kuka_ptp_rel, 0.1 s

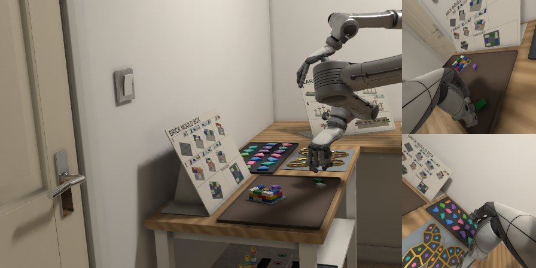R joints 35 103 -28 112 -93 58 -149, 526 -421 297, 0 0 -100, 100 0 0, 104, tips 9 -10 133, 25 112 135, 7 113 135, -11 113 131. L joints 84 9 -97 104 65 -105 163, 513 -88 47, 0 0 -100, -67 -74 0, 11, tips 17 -32 122, 18 -70 124, 7 -47 80, -11 -44 72. Torso joints 722. Camera 469 1637 528, 24 -95 -19, -97 -23 -6

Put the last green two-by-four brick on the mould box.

R: PTP_REL {A1 -0.02, A2 -0.01, A3 -0.01, A4 -0.05, A5 0.03, A6 -0.02, A7 -0.05}
L: PTP_REL {A1 -0.38, A2 -0.79, A3 -0.26, A4 -1.74, A5 -0.12, A6 0.37, A7 -0.27}
L: GRIP(10.4)
